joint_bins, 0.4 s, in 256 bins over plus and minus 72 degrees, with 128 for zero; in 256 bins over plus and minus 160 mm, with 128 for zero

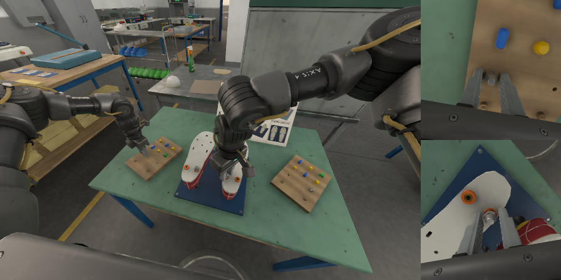R joints 114 -1 -103 114 -68 17 156, 394 2 170, 0 0 -100, -76 65 0, 24. L joints 100 48 -124 87 -64 8 -77, 540 433 30, 0 0 -100, -44 -90 0, 25. Torso joints 675. Base. Camera 130 14 593, 70 11 -71, 16 -99 0

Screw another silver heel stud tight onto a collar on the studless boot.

130 128 125 128 131 129 64 56 128 128 128 128 128 128 128 58 128 128 128 128
